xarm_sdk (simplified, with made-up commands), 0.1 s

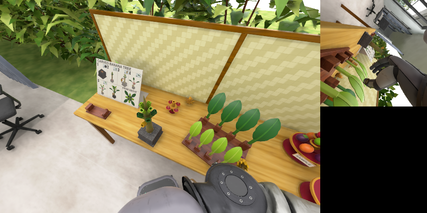R 125 -320 156, 88 -42 -23, 45 88 11, 28, tips 13 19 104, 18 59 105, 4 59 105, -11 60 102. Base. Camera 121 -24 743, 59 -18 -79, -29 -96 0
arm.set_servo_cartesian([125.5, -320.1, 156.0, 155.3, 75.2, 128.9])
arm.set_gripper_position(290)
arm.move_thumb(12.8, 19.3, 104.2)
arm.move_index(17.6, 59.4, 105.1)
arm.move_middle(3.5, 59.4, 105.1)
arm.move_ring(-10.7, 59.8, 102.3)
base.move(0.0, 0.0, 0.0)

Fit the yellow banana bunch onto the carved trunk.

arm.set_servo_cartesian([93.8, -342.8, 143.5, 163.5, 69.3, 127.6])
arm.move_thumb(13.0, 19.0, 104.2)
arm.move_index(17.6, 58.7, 104.9)
arm.move_middle(3.6, 59.6, 105.2)
arm.move_ring(-10.7, 59.7, 102.3)
